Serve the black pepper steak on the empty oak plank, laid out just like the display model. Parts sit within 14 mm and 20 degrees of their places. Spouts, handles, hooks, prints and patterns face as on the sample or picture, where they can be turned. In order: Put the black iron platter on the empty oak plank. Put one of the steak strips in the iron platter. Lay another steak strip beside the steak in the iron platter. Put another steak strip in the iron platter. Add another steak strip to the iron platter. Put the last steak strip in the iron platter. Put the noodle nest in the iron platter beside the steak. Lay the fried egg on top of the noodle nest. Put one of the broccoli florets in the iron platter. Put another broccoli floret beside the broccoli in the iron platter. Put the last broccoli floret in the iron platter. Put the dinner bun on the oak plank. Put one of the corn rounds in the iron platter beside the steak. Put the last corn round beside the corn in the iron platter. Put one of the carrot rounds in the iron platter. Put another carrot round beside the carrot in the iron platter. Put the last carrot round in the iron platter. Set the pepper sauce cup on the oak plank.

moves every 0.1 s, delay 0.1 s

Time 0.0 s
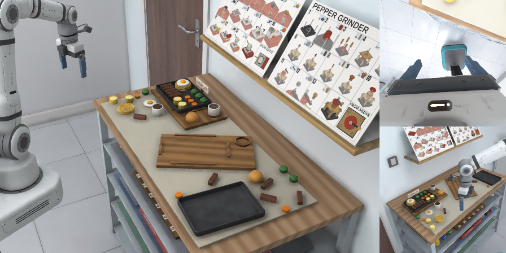C534 R385714665500600499576500436110e358622582

hold
B501500497
B502500489
B504500476
R501500500 B506500460
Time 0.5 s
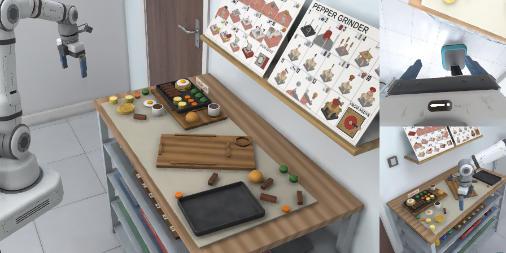C534 R386714665500600500576500435110e359622582

B509499445
B511499431
R501500500 B512499419
R501500499 B513498408
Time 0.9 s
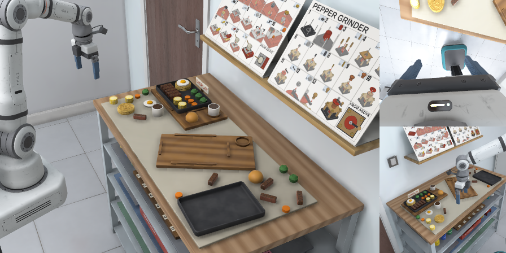C534 R401714662500600500568500427110e364622583

R501500499 B514497398
B516496392
R501500500500501500500 B516496388
B517493386
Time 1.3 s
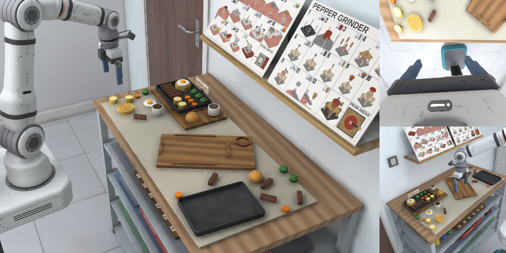C534 R427714652500600499551500414110e374622583

B516492389
B513493392
B512490401
B514485420
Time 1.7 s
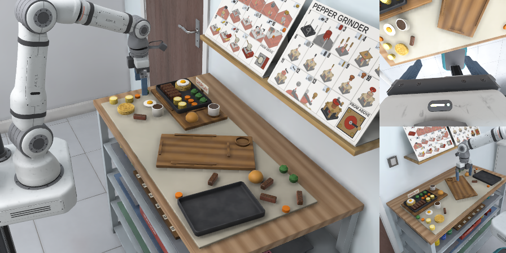C534 R455714633500600499526499403110e386622580

B511487431
B509486437
R498500502 B510482456
R502501498 B508482467
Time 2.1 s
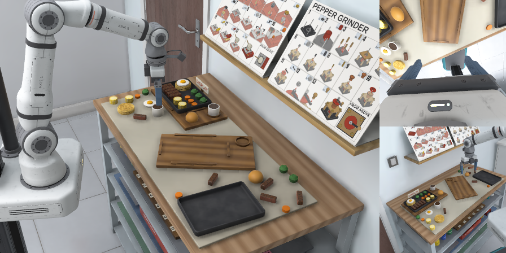C534 R471714616500600499509499400110e394622575

R498500502500499500500 B506482476
B506481491
B510481509
R501500501 B517481531
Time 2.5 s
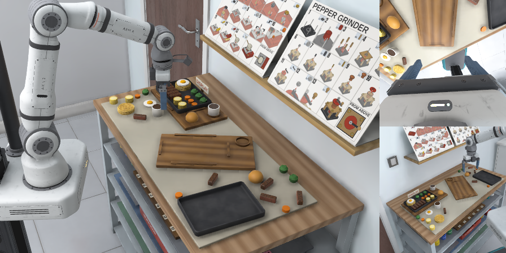C534 R475714611500600500505500400110e396622574

R500500502 B524482558
R501501502 B527483582
R499500501 B527484593
B523485591
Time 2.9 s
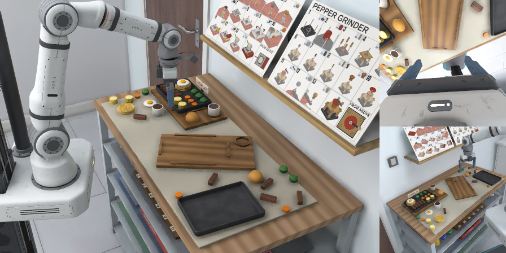C534 R480714618500600500511500401110e403622575

R500500501 B515486575
hold
R498499499
R501500499
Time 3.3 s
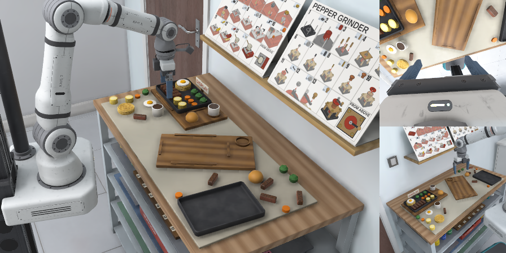C534 R476714631500600500523500403110e406622579

hold
hold
hold
hold
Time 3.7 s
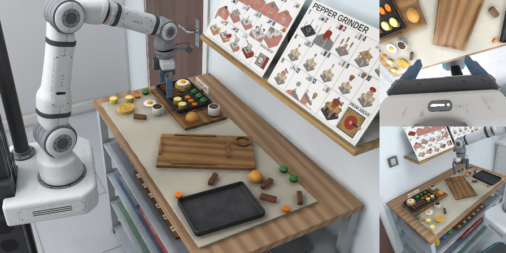C534 R476714632500600500524500403110e406622580

hold
R501501499 B500500500
R504503491
R508506480
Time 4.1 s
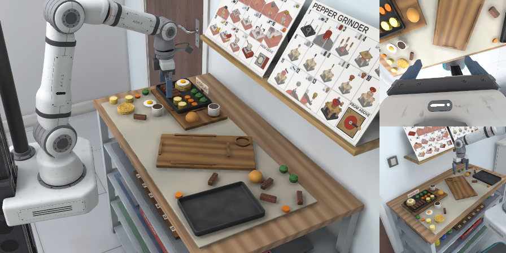C534 R476715631500600500524500403110e406622580

R518513464500499499500
R525520452500498498487
R528522443501498497500
R529522439501498497474
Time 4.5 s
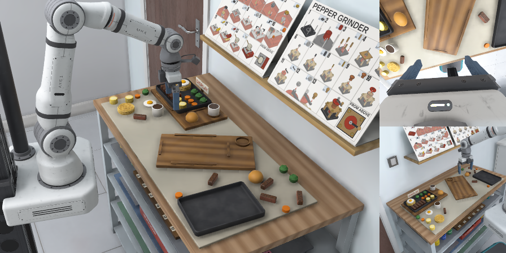C534 R483721616501600500526500403110e407622577

R531523438500498497500
R531524438500498497460
R530524438500498497500
R530523438500497496460
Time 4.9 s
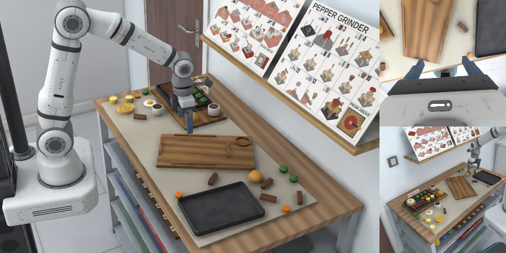C534 R495730591505600502529501404093e413623573

R530523438500497496467
R531524438501497496462
R531524438501498497500
R531525438500498497467
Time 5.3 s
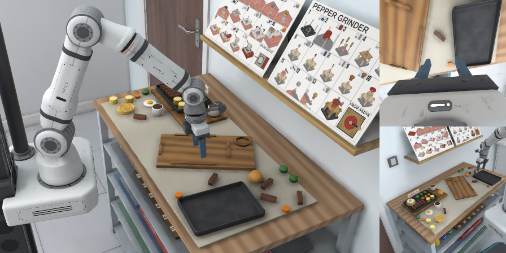C534 R507740565509599504533501406057e424626566

R530525439500497496500
R530526439500497496481
R531527439500498497500
R531528441500498497500
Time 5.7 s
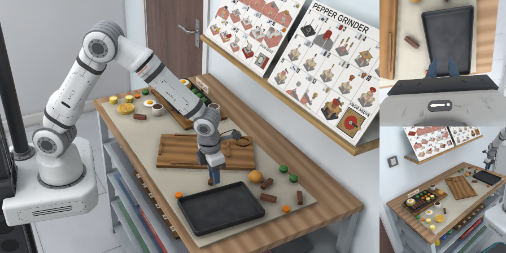C534 R519750541513599506536500407024e438633556

R529530447
R524530456500499498500
R516527473
R509520489
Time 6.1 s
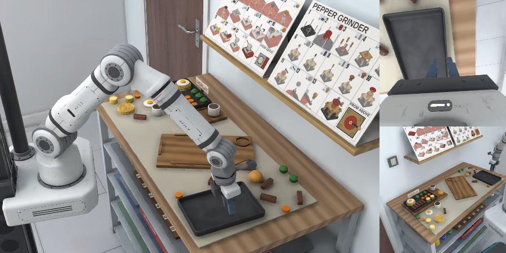C534 R529763520515599507538500407024e451645543

R504511499
hold
hold
hold
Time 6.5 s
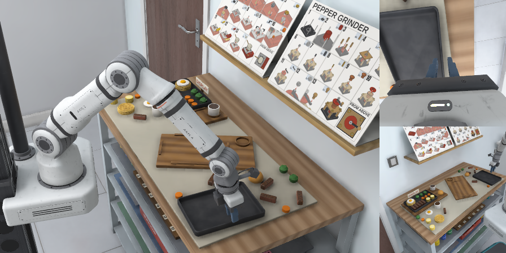C534 R531767519516599506538500407024e454649541

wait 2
R498507501
R497515501
R499521501501500500500
R502520501501500500476
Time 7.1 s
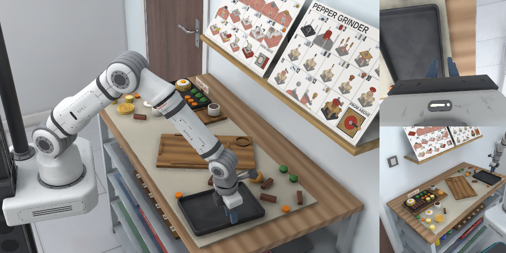C534 R530769520516599506538500407024e455650541

R502513501
R501506501
hold
hold
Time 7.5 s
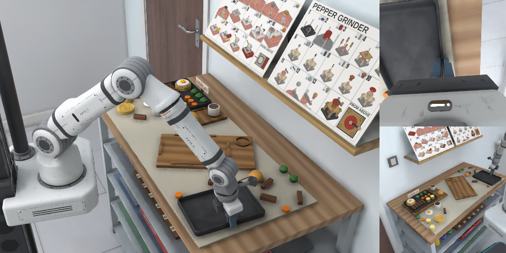C534 R531775520516598507538501407005e458653540

hold
hold
R500497500498500499500
R499492501495500498500
R499484502490500496500
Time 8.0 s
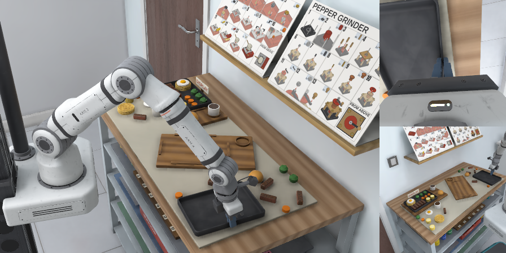C534 R531775520516598506538499407005e458653540

R498477503486500494500
R497472504483500493500
R496470505482500493500
R496469506481500492500
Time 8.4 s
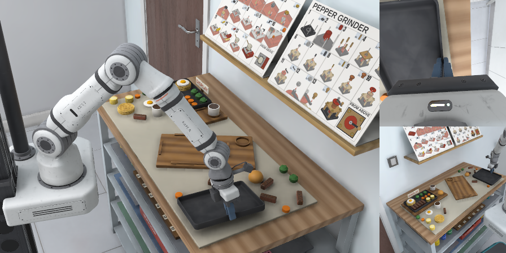C534 R530767521524596486537478410005e453646546

R497469507481500492500
R497470508480500492500
R497470509480499491500
R496470512480499491500
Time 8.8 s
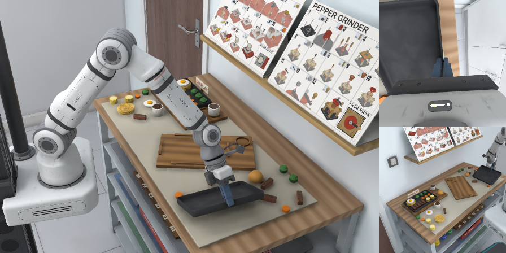C534 R529756524533586462533452419005e446638556

R494472514480500491500
R493475517480500491500
R492479520480500491500
R492480522481500492500
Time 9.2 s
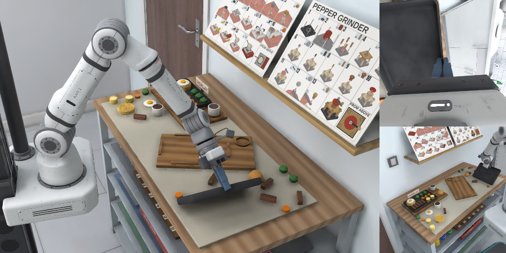C534 R526746531542569441526428436005e441634565

R491482523481500492500
R490485525481500492500
R490486525481500492500
R490481519484500493500
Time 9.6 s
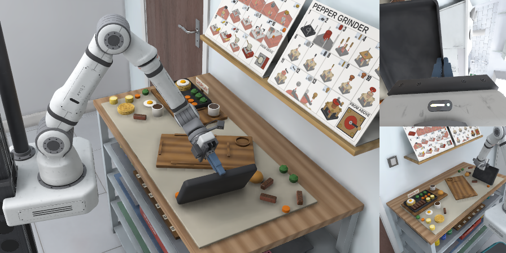C534 R522740540549545425518411458005e441635574

R490473513488501494500
R485464513493506496500
R478462521497511499500
R477471537499512500500
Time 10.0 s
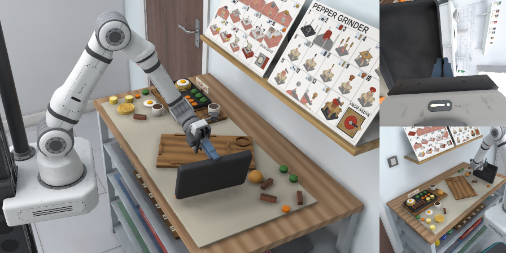C534 R518729547547530417510405472005e440635580

R479482549500512499500
R482491557500511499500
R485495558500509499500
R487497558500508500500
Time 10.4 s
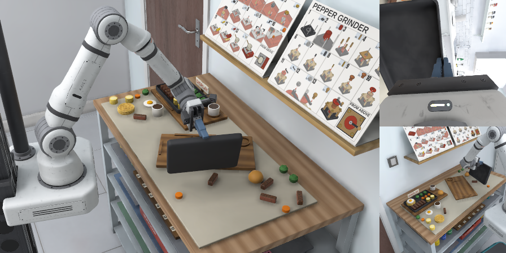C534 R510723567532530410505405471005e436634589

R488497558500507500500
R489498559500507500500
R490499559500506499500
R490501558500506499500
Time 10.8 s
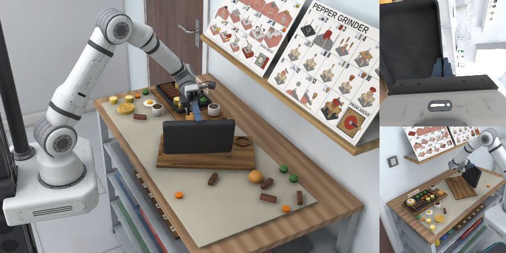C534 R506723590522530407502405470005e437640602

R491503558499505500500
R492506558499505500500
R493511555500504500500
R495520541503503500500
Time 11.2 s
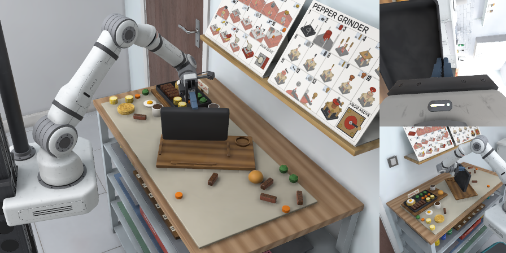C534 R503725614515530406500405470005e440649616

R497527522506501500500
R499523498511500499500
R499514481516500499500
R498511473520500499500
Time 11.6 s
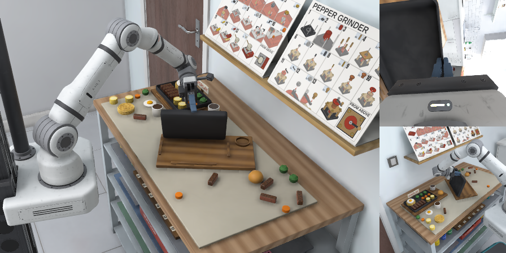C534 R502735620514540409499409459005e442655622

R498513473521501499500
R499514476520501499500
R499516477519500499500
R499516480518500499500
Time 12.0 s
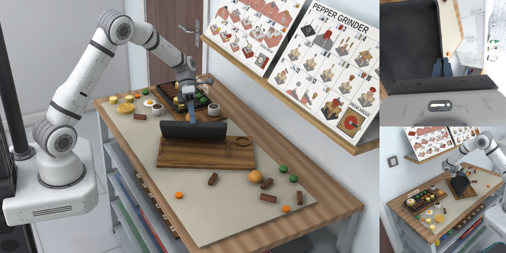C534 R501741609515565425497425434005e438644609

R500515484515500500500
R500511489511501500500
R500506493507500500500
R500502497503500500500
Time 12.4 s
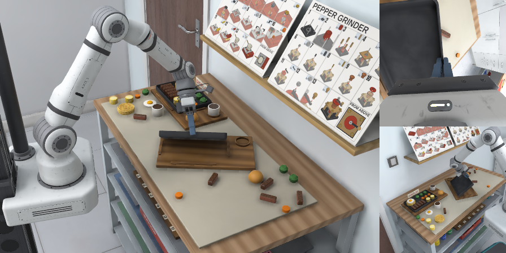C534 R501747603515579441497440420005e435638599

hold
hold
R500501499502500500500
R500504497505499500500
R500509495509499500500
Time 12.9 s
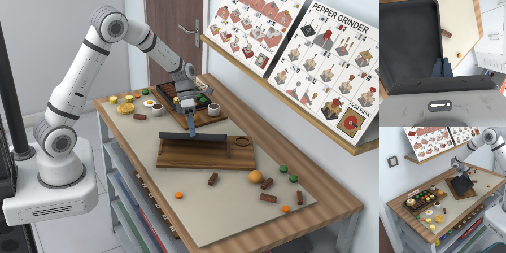C534 R501748602515581443497443418005e435637598

R501513495512499500500
R501518495515499500500
R500521496517499500500
R500521497517499500500
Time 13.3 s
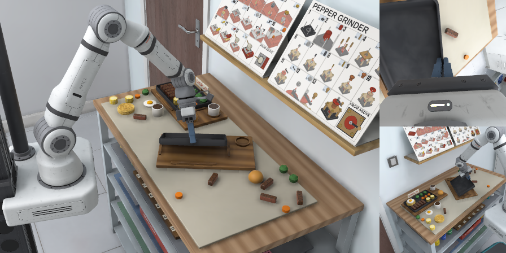C534 R501753600516589457497457410005e434635592

R500520498516499500500
R500516500513500500500
R499514501510502500500
R499511503508504500500
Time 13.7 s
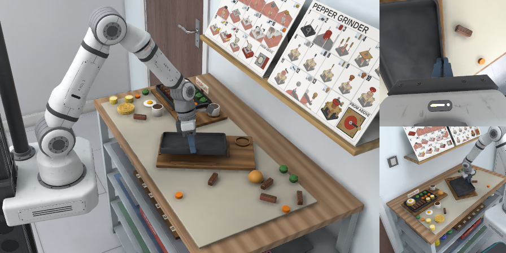C534 R501762598517596479498479402005e436634587

R500510504507504499500
R501508504506502499500
R501508505506501499500
R501508506506500500500
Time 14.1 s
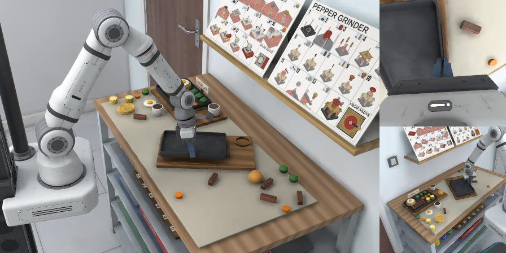C534 R501767599517598489494490401005e438635585

R500508505506499500500
R500507503505499499500
R500506502504499499500
R500506502
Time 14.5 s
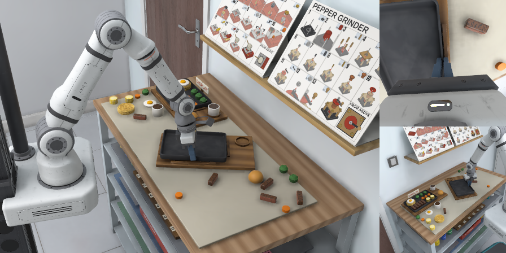C534 R501770599517598497495498400005e440636584

hold
hold
R501501501500502501500
R503496500500504501500
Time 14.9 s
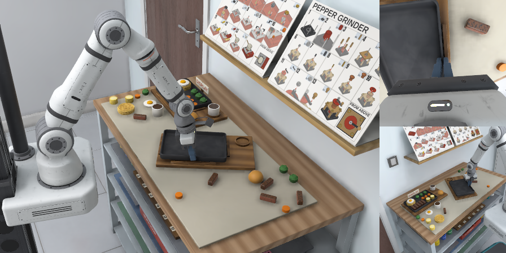C534 R501770599518598499495500400005e440635583

R503495500
hold
R500499500501500499500
R500502500501499499500
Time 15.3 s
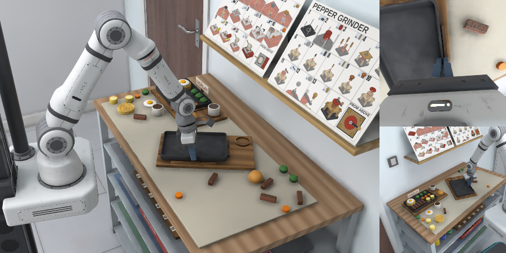C534 R501770599517599498493499400006e440636583

R500504500501499500500
R500504501500499500500
hold
R500504501
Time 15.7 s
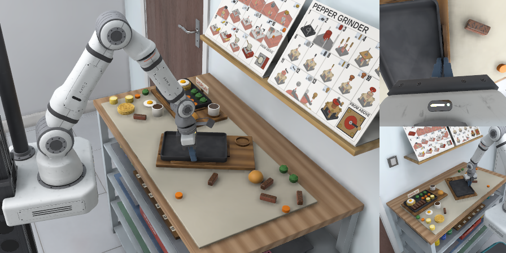C534 R501771599518598499496500400005e441636583

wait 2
R500503501500500500510
R499499500500500500509
R497491501500499500500
R491481504500497500500
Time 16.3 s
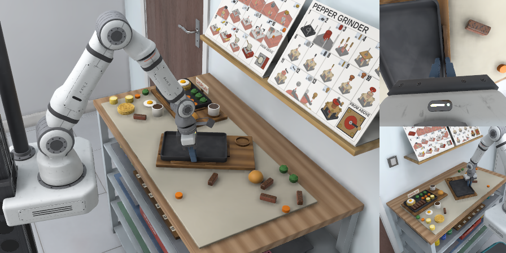C534 R501770599518598499496500400015e440636583

R479475519500491501500
R467475535500484502513
R460480549500478503500
R457487555499473504526
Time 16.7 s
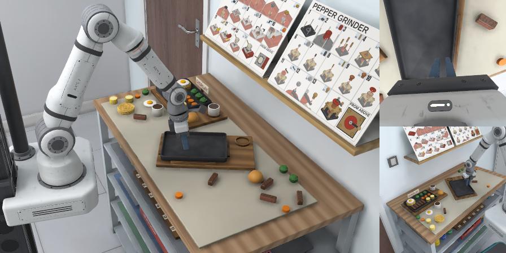C534 R492761609516599502512500401014e431630584

R457494558499469504500
R457497560499467504531
R456499560498465504500
R457500560497464504525
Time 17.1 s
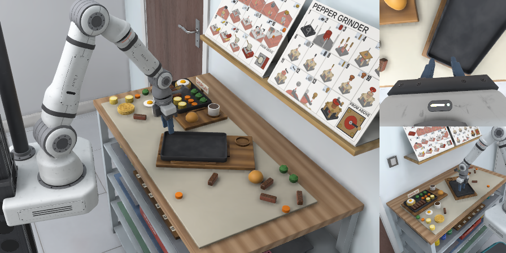C534 R475758632510599505553499415045e422628591

R458502561497465504500
R458502560497466504516
R457504560497468503500
R458506559497471502500
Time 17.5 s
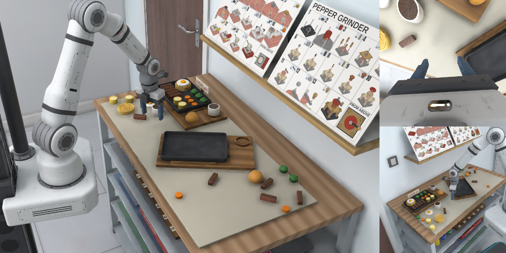C534 R458758657503600503586499450075e418631603

R461511555498476502500
R467515547498481502500
R479519530499489501500
R491519514500495500500
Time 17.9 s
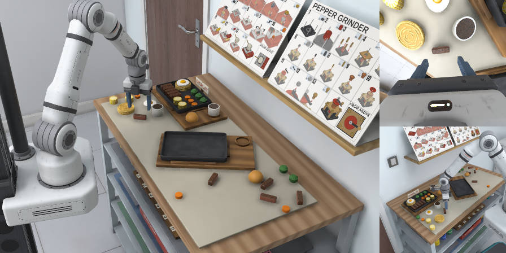C534 R444763678500600500598500479075e414637617

R498512503
hold
hold
hold
hold
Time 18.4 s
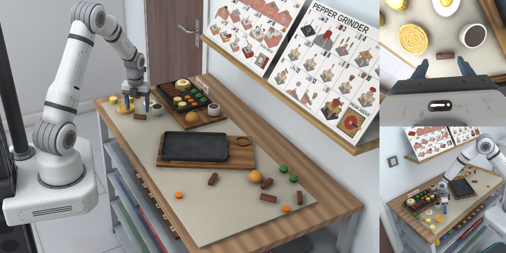C534 R442767679500600500598500481075e414640622

hold
R504508499
R507515499
R506520500
R502520500500500500479
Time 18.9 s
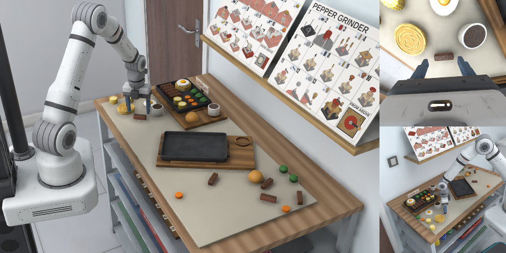C534 R444770679500600500598500481075e416642623

R500514500
R500507500
hold
hold
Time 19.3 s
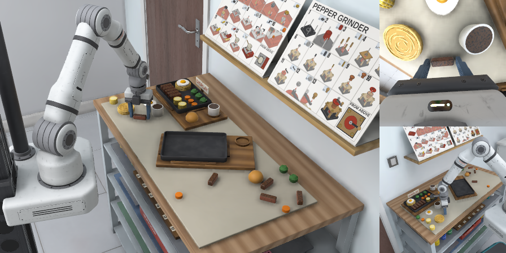C534 R444776679500600500598500481061e418645626

hold
R500500500500500500497
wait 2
R500490499500501500496
R502479495500504500500
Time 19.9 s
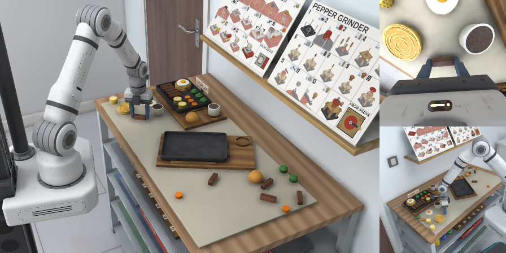C534 R444776679500600500598500481055e418645626

R510470479500512500506
R519468461500521500500
R525472448500530501506
R526480444500534501500
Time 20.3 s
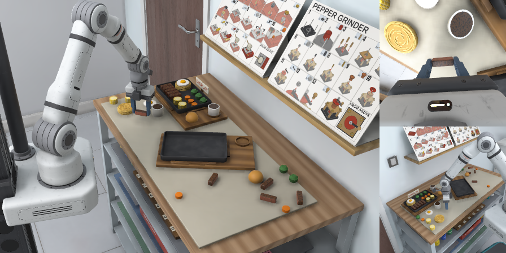C534 R448766671500600500594500466054e417638617

R526487445499536500500
R526490446499536500500
R526492447499537500500
R526494446500537500500
